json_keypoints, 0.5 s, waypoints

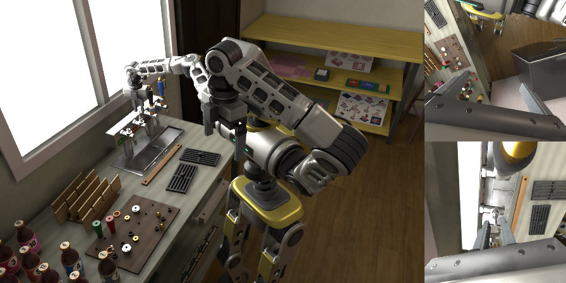R 156 -725 270, 0 0 -100, -77 64 0, 22. L 280 136 643, 0 0 -100, 0 100 0, 110. Base. Camera 665 661 1124, -45 -67 -59, -82 57 -1
{"right": {"points": [155.7, -725.6, 390.4, 172.1, -738.6, 270.4, 140.0, -711.9, 270.4]}, "left": {"points": [280.2, 135.8, 762.8, 280.2, 200.8, 642.8, 280.1, 70.8, 642.8]}, "base": [0.0, 0.0, 0.000]}

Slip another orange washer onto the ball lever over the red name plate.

{"right": {"points": [193.3, -683.5, 400.3, 210.6, -695.4, 280.4, 176.7, -671.1, 280.3]}, "left": {"points": [280.1, 135.9, 762.8, 280.1, 200.9, 642.8, 280.1, 70.9, 642.8]}}
